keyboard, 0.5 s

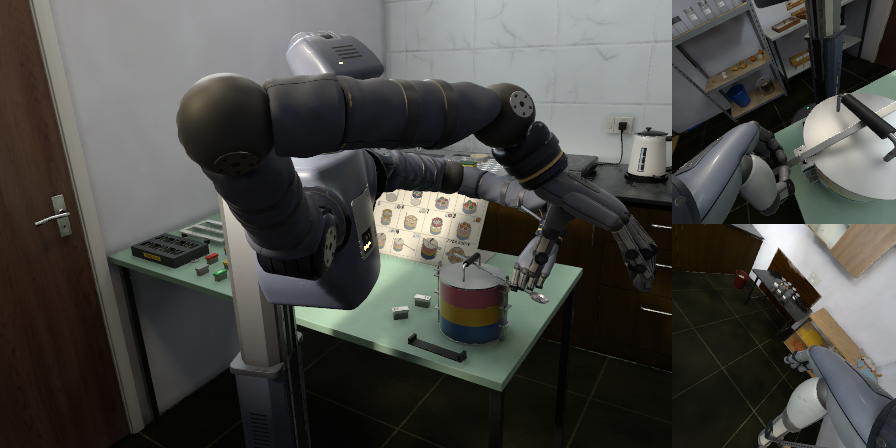R 286 300 616, 0 100 0, 96 0 -28, 96, tips 15 -12 123, 21 106 124, 4 106 125, -13 107 122, -28 104 102. L 395 614 1189, -16 96 23, 62 -8 78, 0, tips 17 -35 107, 19 -54 108, 6 -45 65, -10 -42 58, -21 -41 53. Base. Camera 764, -2 33 94, 100 7 0

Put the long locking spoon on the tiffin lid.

L> z6 thumb -1 10 3 index -1 -9 2 middle 0 0 1 little 0 0 1
